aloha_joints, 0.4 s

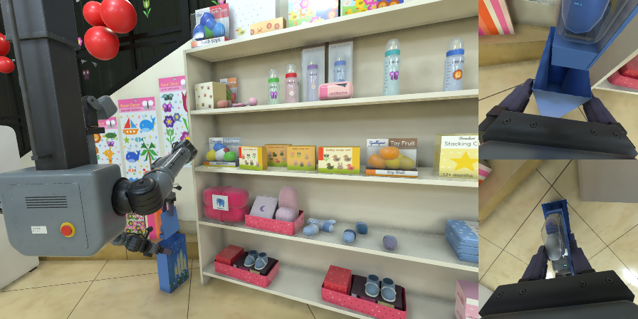R joints 112 12 -124 79 -65 29 0, 558 -100 437, -5 2 -100, -39 -92 0, 44. L joints 64 16 -116 96 7 -59 -85, 499 -75 245, 74 -32 -59, -39 -92 0, 93. Torso joints 16. Base. Camera -754 -651 937, 98 10 -15, 9 -99 -5
[1.113, 0.276, -2.021, 1.670, 0.128, -1.033, -1.491, 0.99, 1.956, 0.209, -2.169, 1.380, -1.136, 0.512, -0.008, 0.46, 0.016, 0.000, 0.000, 0.000]

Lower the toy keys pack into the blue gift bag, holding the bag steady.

[1.096, 0.247, -2.007, 1.589, 0.112, -0.984, -1.484, 0.83, 1.950, 0.212, -2.166, 1.397, -1.126, 0.482, 0.008, 0.40, 0.016, 0.000, 0.000, 0.000]
